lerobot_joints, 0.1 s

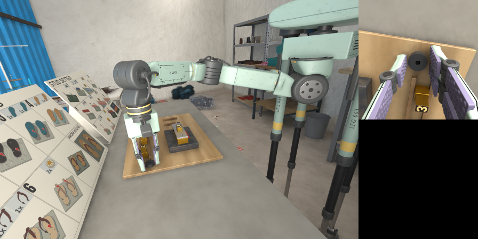R joints 49 103 -88 70 -79 96 -54, 826 -140 30, 0 0 -100, 97 -24 0, 31. Torso joints 581. Base. Camera 973 283 324, -49 -79 -37, -82 56 -9
{"j1.pos": 49.1, "j2.pos": 102.7, "j3.pos": -87.9, "j4.pos": 70.2, "j5.pos": -78.5, "j6.pos": 96.3, "j7.pos": -54.2, "grip.pos": 26, "t1.pos": 581.4, "forward.pos": 0.0, "left.pos": 0.0, "turn_left.pos": 0.0}

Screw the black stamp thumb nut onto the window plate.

{"j1.pos": 49.1, "j2.pos": 102.7, "j3.pos": -87.9, "j4.pos": 70.2, "j5.pos": -78.5, "j6.pos": 96.3, "j7.pos": -54.2, "grip.pos": 19, "t1.pos": 581.4, "forward.pos": -0.2, "left.pos": 0.0, "turn_left.pos": 0.0}
